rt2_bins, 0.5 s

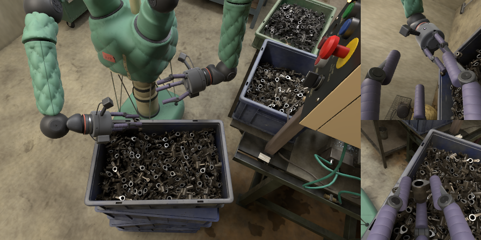R 457 305 197, -65 64 -41, 33 73 60, 29. L 354 352 286, 77 -64 -1, -49 -58 -66, 62. Camera 730 590 871, -46 -20 -87, -46 89 4

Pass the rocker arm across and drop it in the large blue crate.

0 143 147 96 90 67 124 254 126 129 132 128 128 128 100
